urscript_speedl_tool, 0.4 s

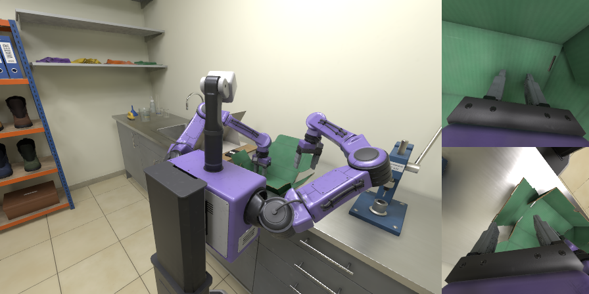R 402 422 827, -8 100 1, -99 -8 -8, 73. L 231 564 974, 0 100 0, -73 0 69, 40. Base. Camera 579, 1 37 93, 100 -2 0

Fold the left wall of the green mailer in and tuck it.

speedl(in_tool([-0.053, 0.001, 0.068, 0.06, 0.12, -1.24]), a=5) # right
rq_move(2) # right
speedl(in_tool([0.000, 0.000, 0.000, 0.00, 0.00, 0.00]), a=5) # left
rq_move(145) # left
set_base([0.000, 0.000, 0.000])
